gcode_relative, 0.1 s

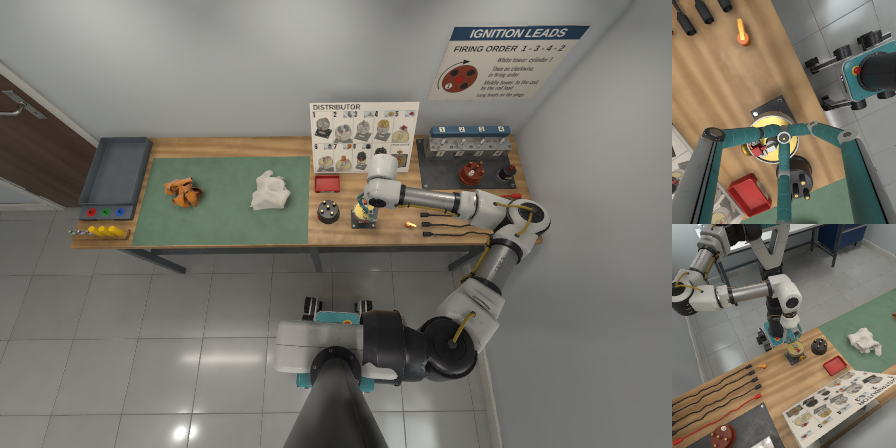R 471 -103 941, 0 0 -100, -59 81 0, 10, tips 0 -11 198, 9 6 199, -11 7 199. Base. Camera 40 -4 1922, 36 3 -93, 6 -100 0

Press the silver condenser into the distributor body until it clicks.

G91 G1 X0.7 Y1.6 Z-0.8 A-0.1 B0.1 C-0.2 S22.8
